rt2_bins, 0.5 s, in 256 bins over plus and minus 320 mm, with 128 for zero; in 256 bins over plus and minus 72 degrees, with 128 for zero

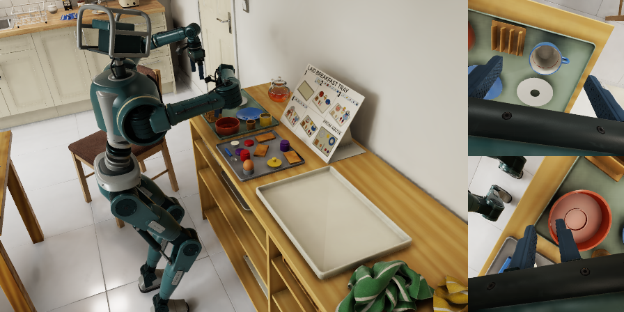R 416 57 122, -18 19 -97, 70 71 1, 27. L 420 332 215, 0 -1 -100, -1 100 -1, 110. Base. Camera -112 -1535 976, 29 79 -55, 92 -38 -6

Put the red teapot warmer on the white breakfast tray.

0 132 125 110 128 128 127 193 128 128 128 128 128 128 0 128 128 128
